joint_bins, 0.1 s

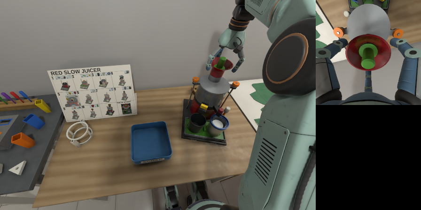R joints 18 20 62 3 88 -61, 511 -153 324, 0 0 -100, 73 68 0, 110, tips 0 -61 147, 55 32 147, -55 32 147. Torso joints 160. Base. Head -8 51. Camera 56 199 644, 62 -9 -78, -14 -99 0

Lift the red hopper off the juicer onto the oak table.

128 128 129 128 127 128 164 128 127 128 125 126 128 131 126 128 128 128 128 128 128 128
